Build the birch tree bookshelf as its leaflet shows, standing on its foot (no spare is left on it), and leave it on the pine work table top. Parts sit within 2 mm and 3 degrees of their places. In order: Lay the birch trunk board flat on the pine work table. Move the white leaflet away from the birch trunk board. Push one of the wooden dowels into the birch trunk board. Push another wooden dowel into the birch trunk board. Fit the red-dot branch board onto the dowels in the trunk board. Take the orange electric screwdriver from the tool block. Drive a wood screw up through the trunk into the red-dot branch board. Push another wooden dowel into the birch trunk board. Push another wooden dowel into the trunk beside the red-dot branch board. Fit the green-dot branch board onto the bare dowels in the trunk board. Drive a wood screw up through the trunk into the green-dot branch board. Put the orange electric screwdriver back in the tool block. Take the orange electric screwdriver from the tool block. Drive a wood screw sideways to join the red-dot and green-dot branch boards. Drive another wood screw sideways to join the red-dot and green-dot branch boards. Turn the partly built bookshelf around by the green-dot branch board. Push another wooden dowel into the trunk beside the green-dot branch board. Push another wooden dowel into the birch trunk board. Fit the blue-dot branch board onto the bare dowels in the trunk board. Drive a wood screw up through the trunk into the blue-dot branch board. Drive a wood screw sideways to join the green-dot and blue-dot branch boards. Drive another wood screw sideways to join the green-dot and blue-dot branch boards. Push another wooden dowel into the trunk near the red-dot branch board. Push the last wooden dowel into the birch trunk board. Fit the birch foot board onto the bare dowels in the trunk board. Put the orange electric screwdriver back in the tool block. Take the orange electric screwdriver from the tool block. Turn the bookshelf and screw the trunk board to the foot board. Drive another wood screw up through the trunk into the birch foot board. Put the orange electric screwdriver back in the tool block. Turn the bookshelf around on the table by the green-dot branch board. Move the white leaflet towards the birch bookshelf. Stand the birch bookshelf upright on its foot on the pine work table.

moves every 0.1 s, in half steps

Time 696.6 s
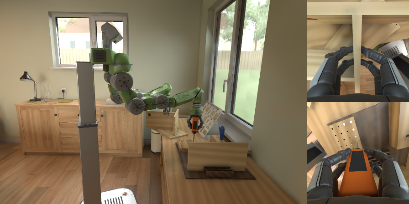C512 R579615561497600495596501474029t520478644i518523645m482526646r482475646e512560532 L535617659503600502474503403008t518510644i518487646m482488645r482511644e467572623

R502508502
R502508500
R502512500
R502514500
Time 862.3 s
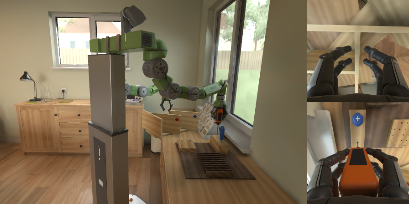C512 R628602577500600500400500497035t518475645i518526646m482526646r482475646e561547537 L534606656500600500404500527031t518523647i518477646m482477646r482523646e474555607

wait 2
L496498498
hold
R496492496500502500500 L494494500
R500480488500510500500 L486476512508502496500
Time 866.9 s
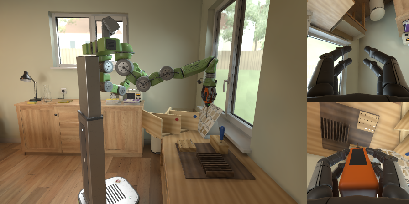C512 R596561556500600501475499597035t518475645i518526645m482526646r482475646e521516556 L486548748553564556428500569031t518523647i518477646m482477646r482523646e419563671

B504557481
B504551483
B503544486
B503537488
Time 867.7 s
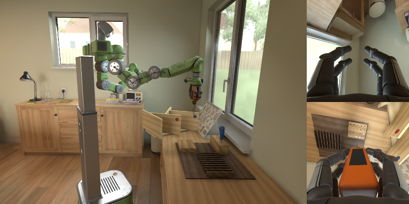C512 R578560570500600501482499598035t518475645i518526645m482526646r482475646e503516575 L482548769557564551433500574031t518523647i518477646m482477646r482523646e410563697

hold
hold
hold
hold
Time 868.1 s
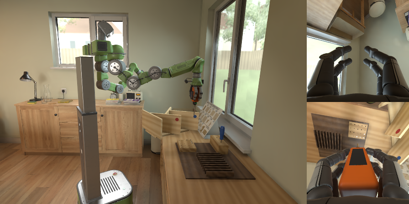C512 R579561569500600501482499598035t518475645i518526645m482526646r482475646e503516575 L483547768557564552433500574031t518523647i518477646m482477646r482523646e410563697

hold
hold
hold
hold
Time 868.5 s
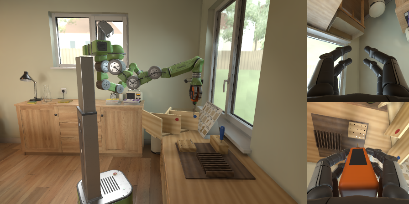C512 R578561570500600501482499598035t518475645i518526645m482526646r482475646e503516575 L482548769557564552433500574031t518523647i518477646m482477646r482523646e410563697

R496524498e504530500 Le502498502
R496552498
R496580500
R498590498
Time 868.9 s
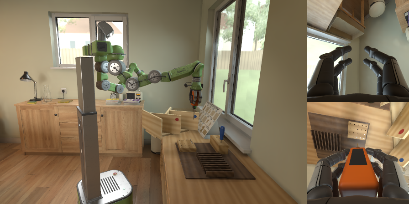C512 R579571569500600501482499598035t518475645i518526645m482526646r482475646e503524575 L483547768557564552433500574031t518523647i518477646m482477646r482523646e410563697

R496604498
R496604496500502498500
R496602496
R496596498
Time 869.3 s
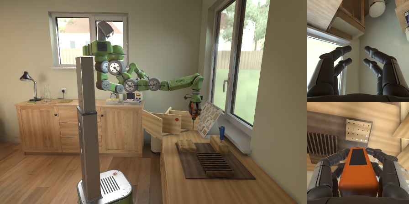C512 R579593568500600501483499599035t518475645i518526645m482526646r482475646e502538575 L483548768557564552433500574031t518523647i518477646m482477646r482523646e410563697

R496582498
R496564500
R496544500
R496530502
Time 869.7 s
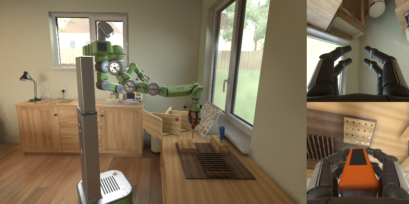C512 R578609568500600501483499599035t518475645i518526645m482526646r482475646e501546575 L483548768557564552433500574031t518523647i518477646m482477646r482523646e410563697

R498516500
R496508502
R496500500
hold
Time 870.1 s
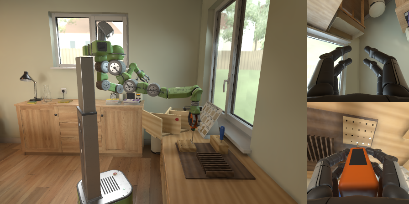C512 R578612568500600501483499599035t518475645i518526645m482526646r482475646e501547575 L483548768557564552433500574031t518523647i518477646m482477646r482523646e410563697

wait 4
R498494500i500449466m500448466
hold
hold
hold
R496498500
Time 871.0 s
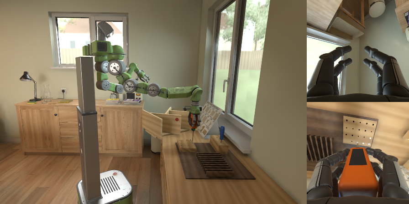C512 R579612568500600501483499599034t518475645i518526645m482526646r482475646e501547575 L483548768557564552433500574031t518523647i518477646m482477646r482523646e410563697

R496500500
R496504502
R496504502
R496504502
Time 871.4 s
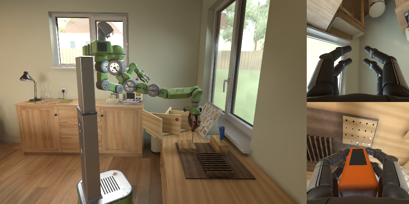C512 R578614568500600501483499599034t518475645i518526645m482526646r482475646e501547575 L483548768557564552433500574031t518523647i518477646m482477646r482523646e410563697

R496504500
R496504500
R496504500
R496506502
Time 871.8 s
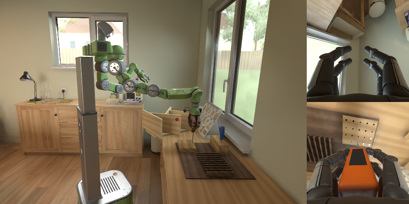C512 R579615568500600501483499599034t518475645i518526645m482526646r482475646e501548575 L482548768557564552433500574031t518523647i518477646m482477646r482523646e410563697

R496508502
hold
R496510500
hold
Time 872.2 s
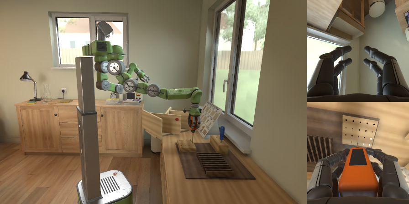C512 R579615568501600501483499599034t518475645i518526645m482526646r482475646e501548575 L482548769557564552433500574031t518523647i518477646m482477646r482523646e410563697

hold
hold
hold
hold
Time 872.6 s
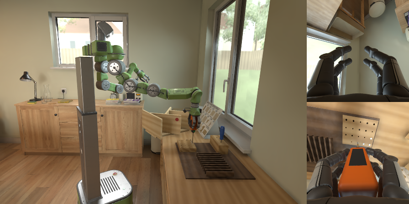C512 R579615568500600501483499599034t518475645i518525645m482526646r482475646e502548575 L482548769557564552433500574031t518523647i518477646m482477646r482523646e410563697

hold
R494504500
R494500500
R496496500
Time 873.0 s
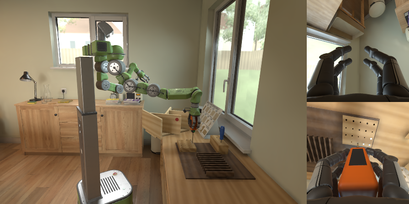C512 R578615568500600501483499599034t518475645i518525645m482525646r482475646e501548575 L482548769557564552433500574031t518523647i518477646m482477646r482523646e410563697

R496490500
R496482500
R498474502
R496470502
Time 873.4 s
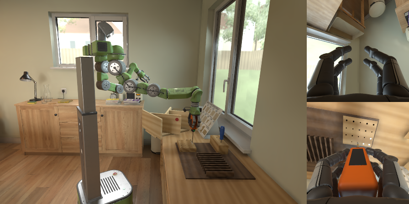C512 R579613568500600501483499599034t518475645i518525645m482525646r482475646e501547575 L483548768557564552433500574031t518523647i518477646m482477646r482523646e410563697

R496470502
R496466500
R496464500
R496464500
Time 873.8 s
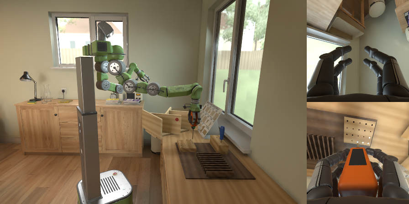C512 R578607568500600501483499599034t518475645i518525645m482525646r482475646e501545575 L483548768557564552433500574031t518523647i518477646m482477646r482523646e410563697

R498466500
R498470500
R496478502
R496488502
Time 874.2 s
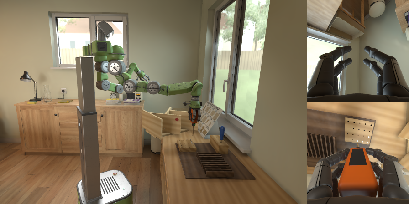C512 R578602568500600501483499599034t518475645i518525645m482525646r482475646e501543575 L483548768557564552433500574031t518523647i518477646m482477646r482523646e410563697

R496494500
hold
hold
R496506500
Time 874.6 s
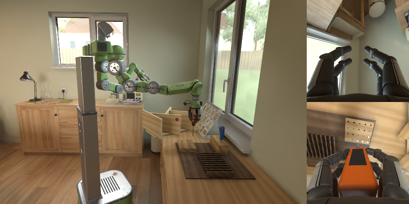C512 R578602568500600501483499599034t518475645i518525645m482525646r482475646e501543575 L483548768557564552433500574031t518523647i518477646m482477646r482523646e410563697

R496514500
R496522500
R498522500
R496522500
